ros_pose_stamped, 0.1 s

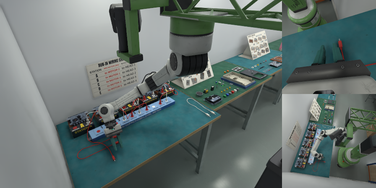R 560 247 55, -63 6 -78, 9 100 0, 26. Base. Camera -74 448 812, 73 -43 -53, -54 -84 -5
pose: {position: {x: 0.5598, y: 0.2471, z: 0.0546}, orientation: {x: -0.045, y: -0.941, z: -0.015, w: 0.335}}
gripper: {position: 0.0260}
base: {forward: 0.0000, left: 0.0000, turn_left: 0.000}

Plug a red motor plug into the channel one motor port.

pose: {position: {x: 0.5529, y: 0.2741, z: 0.0455}, orientation: {x: -0.049, y: -0.947, z: -0.015, w: 0.317}}
